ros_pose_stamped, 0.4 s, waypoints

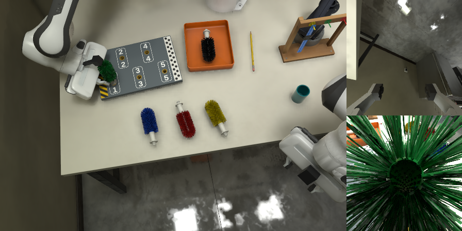R 636 -413 61, -43 72 -54, 86 51 0, 17. L 516 263 170, 40 -9 -91, 9 99 -5, 70. Camera 826 150 1013, -23 -29 -93, -68 73 -6
right_pose: {position: {x: 0.6358, y: -0.4130, z: 0.0607}, orientation: {x: -0.434, y: -0.762, z: -0.237, w: 0.417}}
right_gripper: {position: 0.0171}
left_pose: {position: {x: 0.5160, y: 0.2632, z: 0.1696}, orientation: {x: 0.041, y: 0.977, z: -0.035, w: 0.208}}
left_gripper: {position: 0.0701}

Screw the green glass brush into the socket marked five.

right_pose: {position: {x: 0.6416, y: -0.4067, z: 0.0608}, orientation: {x: -0.227, y: -0.847, z: -0.127, w: 0.465}}
right_gripper: {position: 0.0107}
left_pose: {position: {x: 0.5158, y: 0.2633, z: 0.1699}, orientation: {x: 0.041, y: 0.977, z: -0.036, w: 0.208}}
